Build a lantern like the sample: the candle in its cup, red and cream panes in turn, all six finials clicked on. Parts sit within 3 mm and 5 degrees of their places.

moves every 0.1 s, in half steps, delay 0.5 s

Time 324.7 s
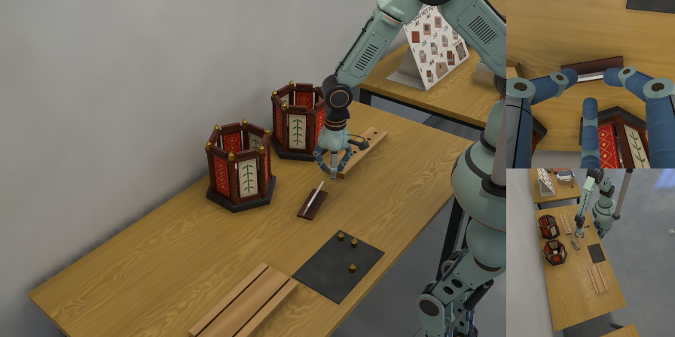C536 R547728555500600500410500457032t500476647i521512647m479512647e599594558

R507544443500490500500
R503534465500494500500
R502518484
R501506496
hold
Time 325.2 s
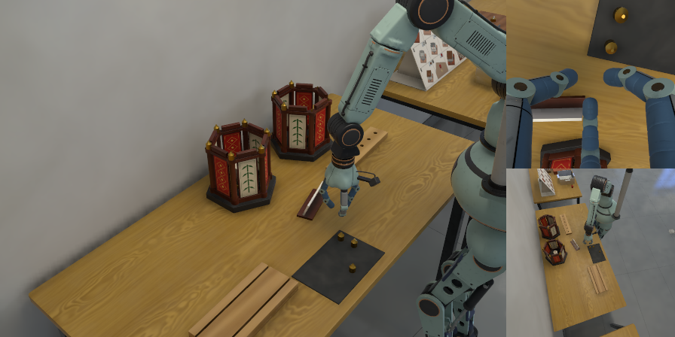C536 R550742532500600500417500445032t500476647i521512647m479512647e591602544

hold
R500512500
R500526497
R498536499
R498536499
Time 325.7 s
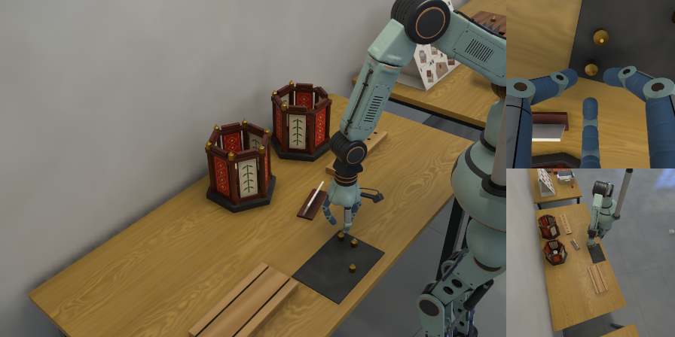C536 R551749525500600501419500441032t500476647i521512647m479512647e588608538

R500532500
R500526500
R500514500
hold
hold
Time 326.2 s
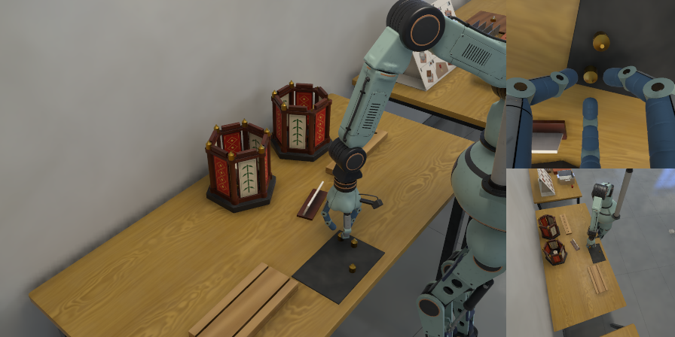C536 R551754525500600500419500442032t500476647i521512647m479512647e586612537

Rt500506500i495497500m505497500
R500500500t500504499i498499499m502499499
Rt500506498i492496497m508496497
Rt500505500i496498500m504498500
Rt500503501
Rt500503501i499499501m502499501
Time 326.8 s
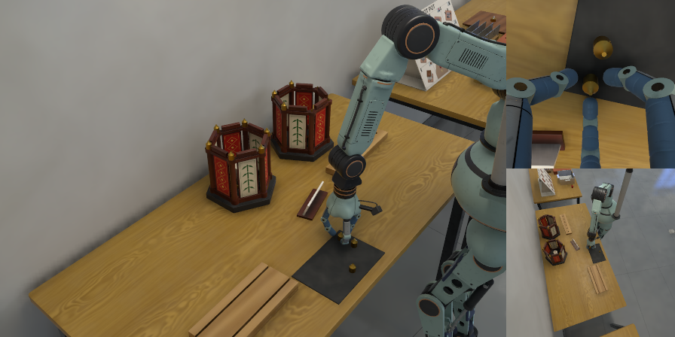C536 R551759525500600500419500441032t500476647i521512647m479512647e584616537

Rt500504500i497498500m503498500
Ri496498500m504498500
Rt500504498i495497498m505497497
Rt500507496i490495494m510494494
R500500500t500510494i487493492m513492492
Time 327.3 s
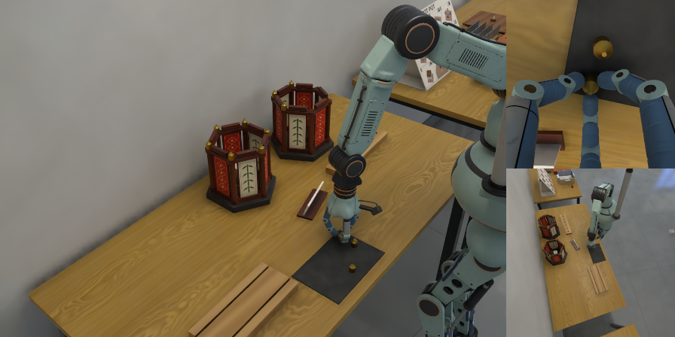C536 R551759525500600500419500441017t500484646i515508646m485508646e584616537

R500494500
R500486500i489494494
R500470500t500509496
R500454507
R497440530500506500500
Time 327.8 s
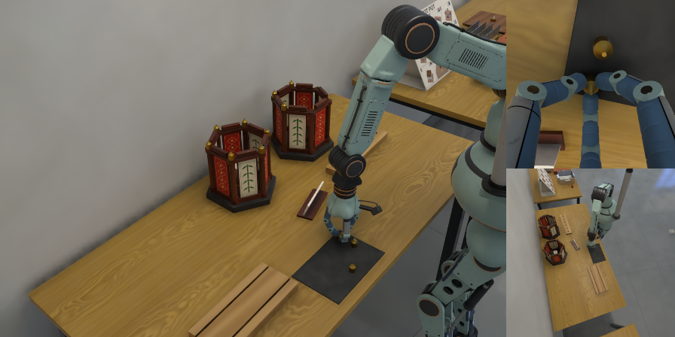C536 R551759525500600500419500441012t500486646i512507646m487507646e584616537

R493436557500514500500
R492438578498518499500
R489442589498520499500
R487444595500522500500
R487448598501524498500t500510494i487492492m515492491
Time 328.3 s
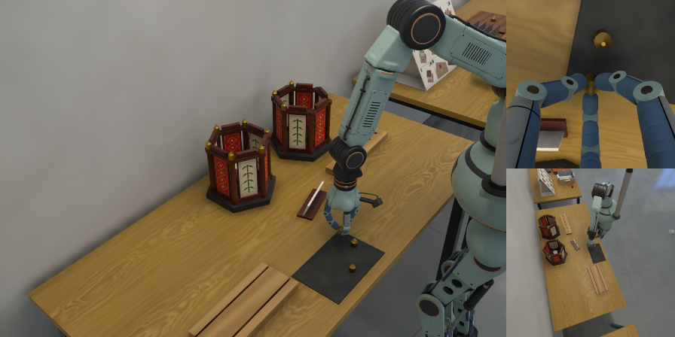C536 R551751526500600500419500442012t500487646i512507646m487507646e586611538

R488452600501524498500t500511495
R488454600502522501500t500512493i485491490m517491489
R488456600502524501500t500512494
R488456600501524498500t500513493i484491490m517490489
R487458602501524498500
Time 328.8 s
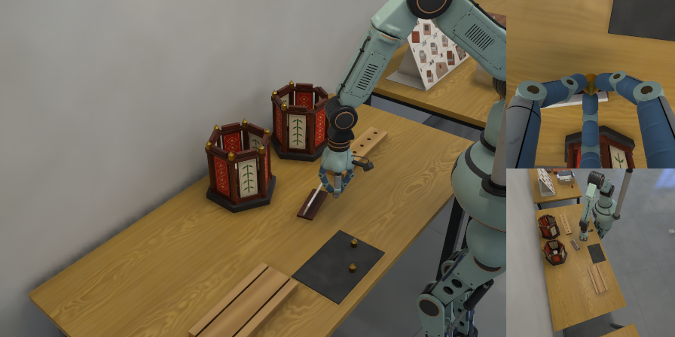C536 R548735549500600499409499458012t500487646i512507646m487507646e594599552

R487460602500524500500
R487460602502524501500
R487462602503524500500
R485462604501524498500
R485464604500524500500
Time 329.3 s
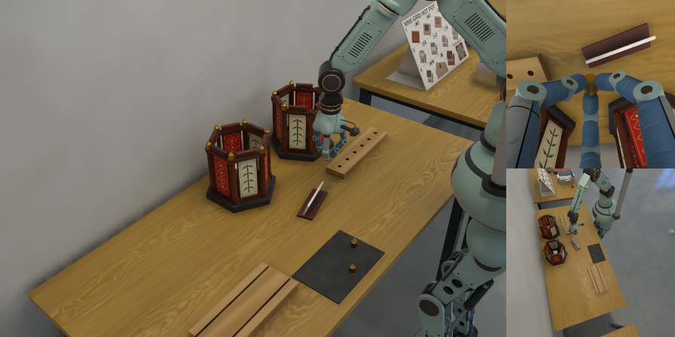C536 R545722576500600499402500479011t500487646i512506645m488507645e600594567

R487468605502524501500
R488472600502524501500
R488478586500520500500
R491492566501514498500
R494512535503508500500
